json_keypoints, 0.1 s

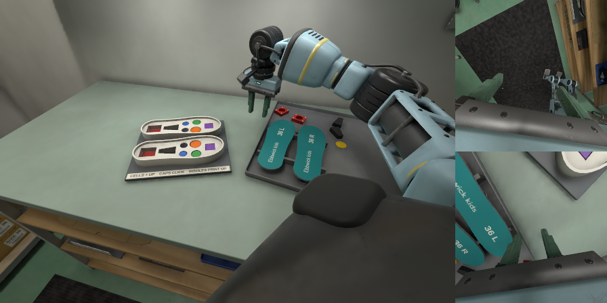R 547 -510 69, -1 1 -100, 97 26 -1, 41. L 358 480 320, 0 0 -100, 0 -100 0, 110. Base. Head -41 44. Camera 186 -55 424, 54 -48 -69, -66 -75 0
{"right": {"points": [547.7, -510.8, 189.4, 517.1, -517.4, 69.6, 576.0, -501.6, 69.3]}, "left": {"points": [358.2, 480.1, 440.0, 358.6, 415.1, 320.1, 358.4, 545.1, 320.0]}, "base": [0.0, 0.0, 0.000], "head": [-0.724, 0.762]}

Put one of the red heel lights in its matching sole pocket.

{"right": {"points": [544.2, -562.7, 189.5, 513.8, -566.0, 69.5, 574.3, -558.0, 69.4]}, "left": {"points": [358.4, 480.1, 440.0, 358.7, 415.1, 320.0, 358.5, 545.1, 320.0]}, "base": [-0.1, 0.0, 0.000]}
